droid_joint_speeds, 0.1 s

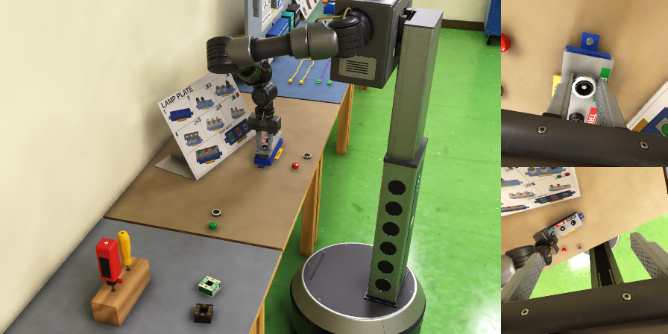R joints 150 1 -132 106 -35 48 -155, 451 -50 502, 0 0 -100, -14 -99 0, 110. L joints 80 16 -126 114 -57 -23 -82, 366 154 62, -1 1 -100, 100 9 -1, 29. Torso joints 886. Base. Camera -379 1968 1166, 35 -78 -52, -92 -40 0

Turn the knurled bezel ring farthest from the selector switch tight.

[0.00, 0.00, 0.00, 0.00, 0.00, 0.00, 0.00, 0.00, -0.06, -0.04, 0.10, -0.03, -0.18, -0.05, -1.91, 1.00, -0.001, 0.000, 0.000, 0.00]
